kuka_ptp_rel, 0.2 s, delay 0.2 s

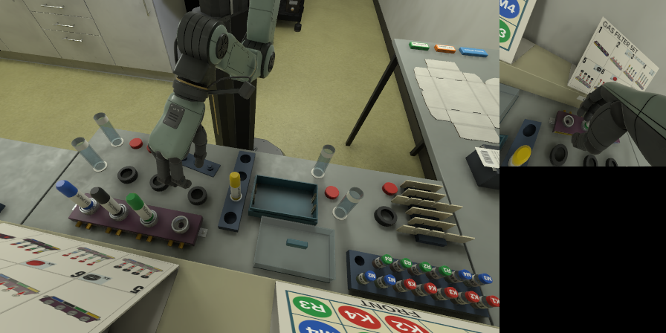R joints 68 15 114 -6 -92 8, 286 -523 196, 1 -1 -100, 21 -98 2, 36, tips 19 29 149, 31 84 150, 8 84 150, -13 48 80. Torso joints 755. Base. Camera 572 -648 622, -38 43 -82, 73 68 2

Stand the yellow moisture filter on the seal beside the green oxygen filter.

PTP_REL {A1 -3.96, A2 -3.15, A3 2.03, A4 -2.25, A5 0.45, A6 3.33}
GRIP(35.8)
